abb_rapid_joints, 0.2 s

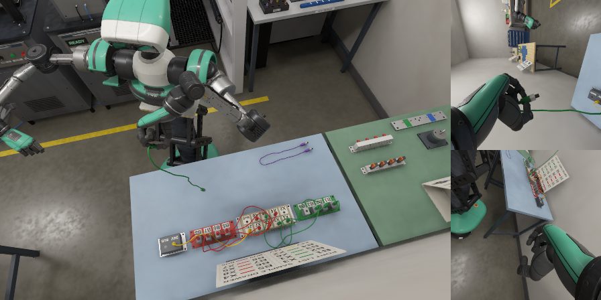R joints 81 89 -85 79 129 -82 -96, 387 -499 1082, 10 -1 -100, 18 98 1, 15, tips 17 26 107, 17 68 108, 6 43 74, -10 40 66, -21 39 59. L joints 78 52 -24 115 91 -90 -45, 430 178 1413, 71 2 -70, -4 100 -1, 3, tips 18 -34 106, 18 -58 108, 7 -45 63, -10 -43 56, -22 -42 51. Torso joints 382. Base. Camera 701 467 2021, -46 -13 -88, -21 98 -3
T_ROB_R: MoveAbsJ [81.0,89.4,-84.7,78.9,128.7,-81.8,-96.4], vmax, fine, tool0;
T_ROB_R: g_MoveTo 14.6;
T_ROB_R: Set_thumb [16.7,25.9,106.7];
T_ROB_R: Set_index [17.1,68.0,108.0];
T_ROB_R: Set_middle [6.2,43.2,73.8];
T_ROB_R: Set_ring [-10.0,40.4,65.7];
T_ROB_R: Set_little [-21.3,38.8,59.5];
T_ROB_L: MoveAbsJ [78.0,51.7,-23.6,115.1,91.3,-90.0,-44.5], vmax, fine, tool0;
T_ROB_L: g_MoveTo 2.8;
T_ROB_L: Set_thumb [18.0,-33.6,106.3];
T_ROB_L: Set_index [18.3,-58.1,107.9];
T_ROB_L: Set_middle [6.5,-44.7,62.8];
T_ROB_L: Set_ring [-10.3,-43.0,56.1];
T_ROB_L: Set_little [-22.0,-41.6,51.1];
Set_torso [382.2];
Set_base [0.0,0.0,0.0];

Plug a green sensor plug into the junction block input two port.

T_ROB_R: Set_index [16.8,67.8,108.0];
T_ROB_R: Set_ring [-10.0,40.3,65.5];
T_ROB_R: Set_little [-21.1,38.8,59.4];
T_ROB_L: MoveAbsJ [79.0,51.2,-23.6,114.3,91.4,-90.4,-45.2], vmax, fine, tool0;
T_ROB_L: g_MoveTo 0.0;
T_ROB_L: Set_thumb [18.3,-39.5,103.7];
T_ROB_L: Set_index [19.4,-51.6,104.5];
T_ROB_L: Set_middle [6.5,-44.5,63.0];
T_ROB_L: Set_ring [-10.7,-42.5,55.6];
T_ROB_L: Set_little [-21.2,-40.7,51.9];
